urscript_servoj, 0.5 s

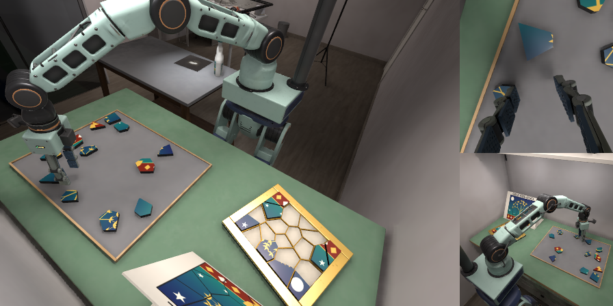R joints 18 65 -10 57 7 53 25, 654 -274 68, 6 -9 -99, -77 -64 1, 56. Torso joints 406. Base. Camera 754 327 628, -62 -33 -71, -56 82 11
servoj([0.3089, 1.1406, -0.1732, 0.9898, 0.1209, 0.9333, 0.4323])
rq_move(152)
set_torso([0.406])
set_base([0.000, 0.000, 0.0000])

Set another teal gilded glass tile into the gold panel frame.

servoj([0.4051, 1.3658, -0.1792, 0.5575, 0.1277, 1.1239, 0.4317])
